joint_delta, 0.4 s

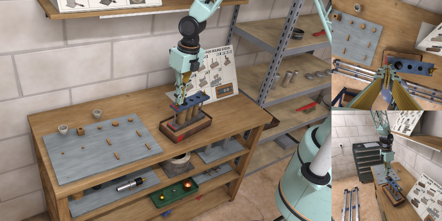R joints -32 35 122 0 23 22, 571 337 221, 0 0 -100, 17 -99 0, 0. Torso joints 235. Camera -273 1015 947, 65 -47 -59, -51 -85 11

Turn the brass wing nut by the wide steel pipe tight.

R486504526501474513500
